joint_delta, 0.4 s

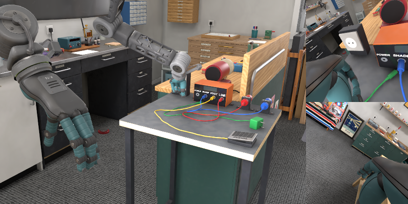R joints -6 89 -29 144 22 -57 76, 359 -288 247, 0 0 -100, 100 0 0, 96, tips 15 -12 123, 21 106 124, 4 106 125, -13 107 122. L joints -52 23 30 106 3 -80 132, 67 629 46, 12 13 -98, 75 -66 0, 0, tips 18 -39 106, 20 -51 108, 6 -44 69, -10 -42 60. Torso joints 602. Base. Camera 760 -609 508, -54 78 -33, 82 58 1

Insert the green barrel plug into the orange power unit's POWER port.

R500500500500500500500500 L560522481418492526495500t500499499i500501499m500500500r500500500 B500500500
